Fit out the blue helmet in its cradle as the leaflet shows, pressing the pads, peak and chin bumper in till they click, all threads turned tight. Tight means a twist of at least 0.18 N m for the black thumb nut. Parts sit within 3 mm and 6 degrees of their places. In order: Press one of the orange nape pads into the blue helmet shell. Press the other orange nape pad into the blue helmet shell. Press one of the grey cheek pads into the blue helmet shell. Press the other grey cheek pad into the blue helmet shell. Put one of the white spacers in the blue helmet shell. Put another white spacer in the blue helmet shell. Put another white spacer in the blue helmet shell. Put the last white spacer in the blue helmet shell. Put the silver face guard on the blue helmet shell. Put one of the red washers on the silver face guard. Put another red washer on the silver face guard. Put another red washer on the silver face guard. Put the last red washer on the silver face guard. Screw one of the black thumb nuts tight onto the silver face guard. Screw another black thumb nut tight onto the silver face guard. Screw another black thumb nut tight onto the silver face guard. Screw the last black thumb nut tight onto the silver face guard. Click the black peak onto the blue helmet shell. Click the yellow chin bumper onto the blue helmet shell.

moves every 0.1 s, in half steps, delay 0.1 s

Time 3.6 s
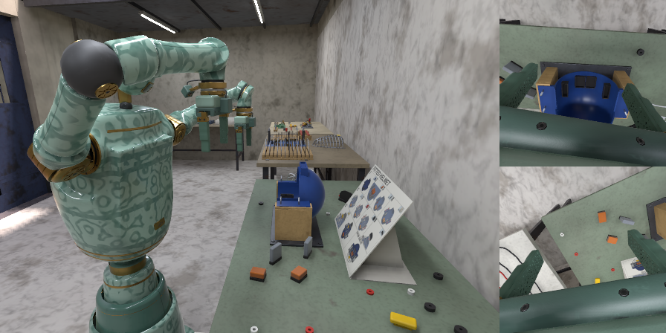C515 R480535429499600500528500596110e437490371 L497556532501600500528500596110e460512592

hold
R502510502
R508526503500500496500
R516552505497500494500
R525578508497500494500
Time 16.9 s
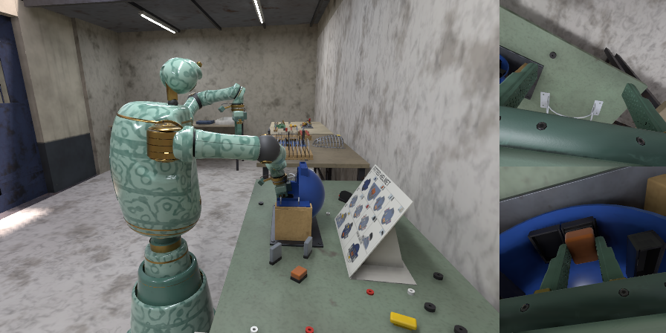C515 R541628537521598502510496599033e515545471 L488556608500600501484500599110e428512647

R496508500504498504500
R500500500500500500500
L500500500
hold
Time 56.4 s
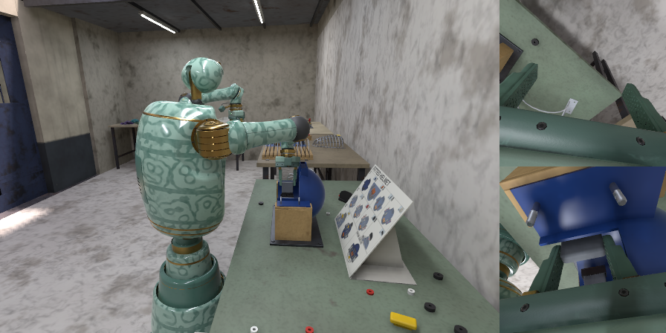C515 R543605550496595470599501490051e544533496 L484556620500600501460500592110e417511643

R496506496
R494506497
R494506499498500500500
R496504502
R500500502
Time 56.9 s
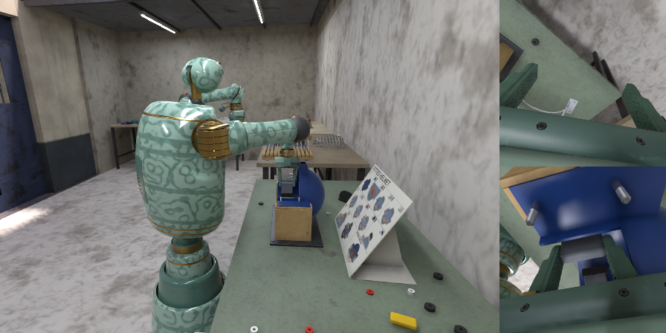C515 R543606550496595470599501489051e544533497 L485556620500600501460500592110e417512643

R500502500
R500504500502500502500
R500506500
R498506500500498502500
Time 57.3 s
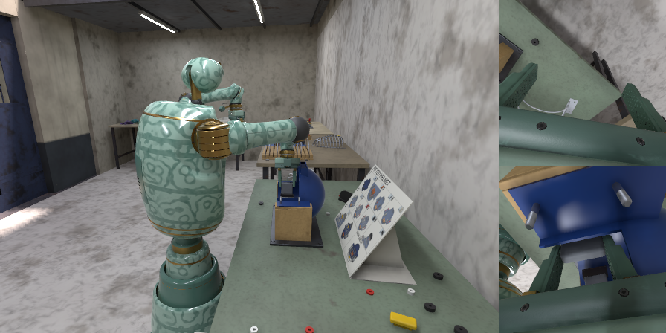C515 R543606550495595470599501489051e544534497 L485556620500600501460500592110e417511643

R498506500500498502500
R498506500502500504500
R498508500
R498508500
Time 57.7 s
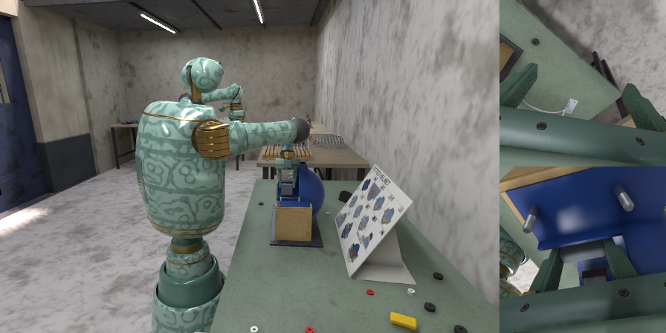C515 R543608550494595470599503489051e544535496 L485556620500600501460500592110e417511643

hold
R498504500500500502500
R498504500
R498506500
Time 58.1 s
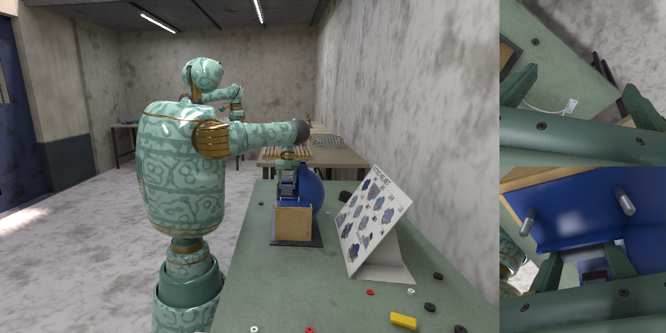C515 R543609550494595470599503490051e544535497 L485556620500600501460500592110e417511643

R498506500
R498506500
R500508500500498502500
hold
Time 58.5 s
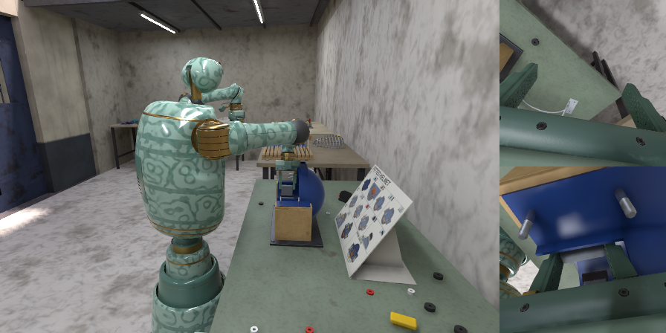C515 R543609550494595470599503490051e544536497 L485556620500600501460500592110e417511643

hold
hold
R498506498500500502500
hold
R500500500500500500500
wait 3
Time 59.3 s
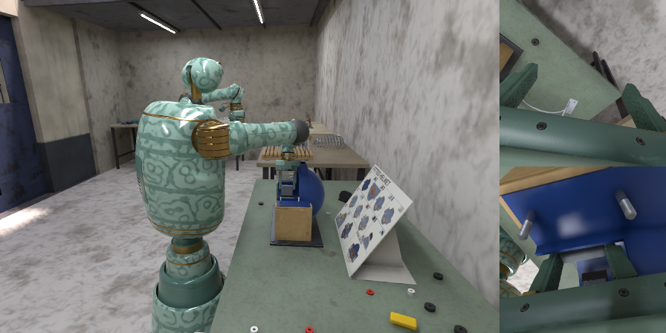C515 R543609550494595469599504490051e544536497 L485556620500600501460500592110e417512643

hold
R500504500
R500510500
R500516498
R500524498
R500528496
R500530496
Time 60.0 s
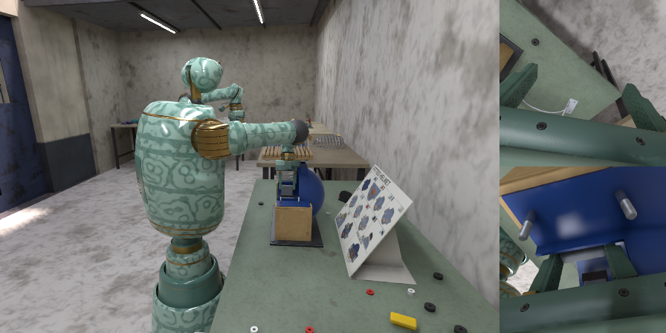C515 R543609550494595469599503490051e543536498 L484556619500600501460500592110e417511643

R502530496
R502528496
R502522498
R502514498
R502506500
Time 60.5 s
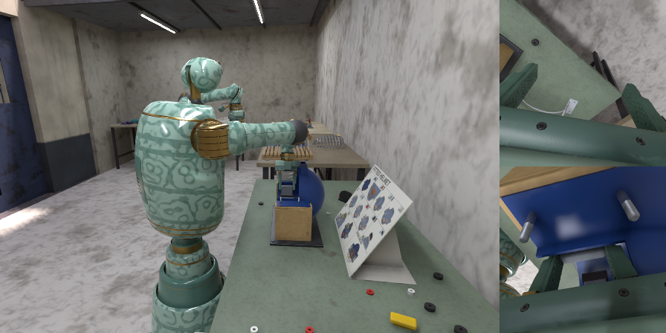C515 R543609550495595469599502490051e544536498 L484556619500600501460500592110e417512643

R502500500
R502498500
hold
hold
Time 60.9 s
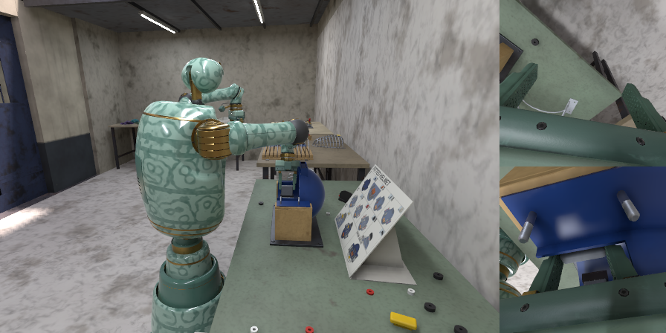C515 R543609550494595469599503490051e544536498 L485556620500600501460500592110e417512643

hold
R500500500502500500510
R500500500502500500505
hold
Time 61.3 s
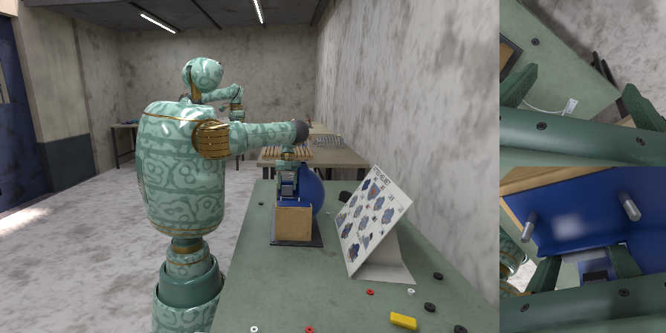C515 R543609550494595469599503490061e544536498 L484556620500600501460500592110e417511643

hold
R502490500
R502470500
R502438500
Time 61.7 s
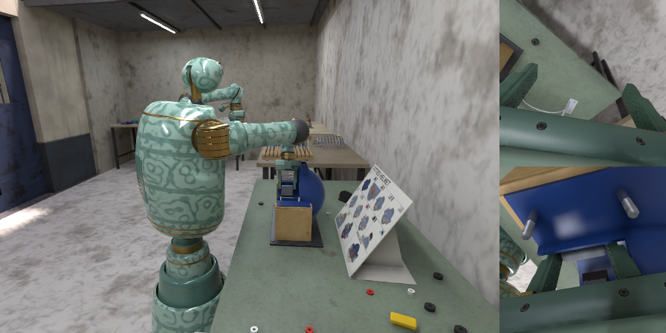C515 R543608550494595470599503490056e544535497 L485556620500600501460500592110e417511643

R500408498502502502500
R500390498504504500500
R502382498504504500500
R507384489506508499500
